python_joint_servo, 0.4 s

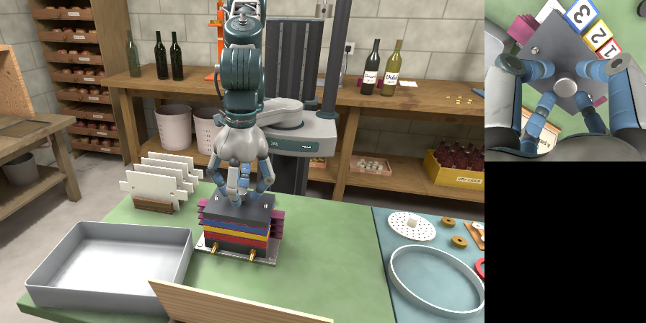R joints 44 -54 25 90 0 64 -79, 591 -43 144, 0 0 -100, 2 100 0, 44, tips 0 -32 158, 32 0 158, 0 32 158, -31 0 157. Torso joints 545. Base. Camera 1117 77 510, -86 -19 -48, -22 98 1
arm.servo_j([0.766, -0.943, 0.444, 1.579, 0.008, 1.122, -1.376])
arm.gripper.move(0.044)
arm.move_thumb(0.000, -0.032, 0.158)
arm.move_index(0.032, 0.000, 0.158)
arm.move_middle(0.000, 0.032, 0.158)
arm.move_ring(-0.031, 0.000, 0.157)
torso.move(0.545)
base.move(0.000, 0.000, 0.000)

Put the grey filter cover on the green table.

arm.servo_j([0.770, -0.948, 0.455, 1.597, 0.006, 1.088, -1.375])
arm.move_ring(-0.032, 0.000, 0.158)
